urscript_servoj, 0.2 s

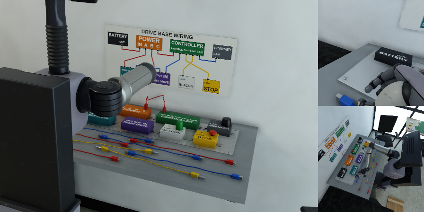R joints 96 10 56 112 11 47 -21, 416 193 56, -2 67 -74, 100 8 5, 5, tips 13 26 103, 13 52 104, 6 37 61, -8 34 54. Torso joints 772. Base. Camera -857 -635 735, 88 28 -38, 32 -94 5
servoj([1.6687, 0.1747, 0.9729, 1.9569, 0.1870, 0.8284, -0.3589])
rq_move(238)
set_thumb([0.013, 0.026, 0.103])
set_index([0.013, 0.052, 0.104])
set_middle([0.006, 0.037, 0.061])
set_ring([-0.008, 0.034, 0.054])
set_torso([0.772])
set_base([0.000, 0.000, 0.0000])

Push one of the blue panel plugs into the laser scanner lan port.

servoj([1.6039, 0.0763, 0.9670, 1.8538, 0.1868, 0.8526, -0.3539])
rq_move(221)
set_thumb([0.012, 0.021, 0.105])
set_index([0.013, 0.057, 0.106])
set_middle([0.006, 0.036, 0.062])
set_ring([-0.008, 0.034, 0.055])
set_base([0.000, 0.000, -0.0001])
